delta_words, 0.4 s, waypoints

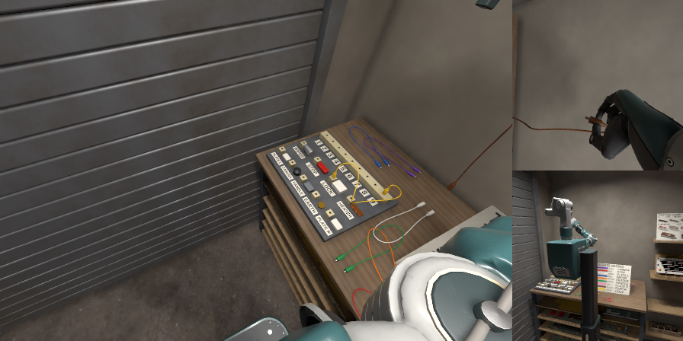R 604 177 470, 64 71 -30, 43 -1 90, 1, tips 18 35 106, 19 56 109, 6 45 62, -10 43 55, -22 42 50. Base. Head -25 52. Camera 1593, 0 79 62, 100 0 0

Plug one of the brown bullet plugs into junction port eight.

R left 2 away 2 tipaway 0 close 1t501509496i501491494m500499501r500500500l501500500 E500500
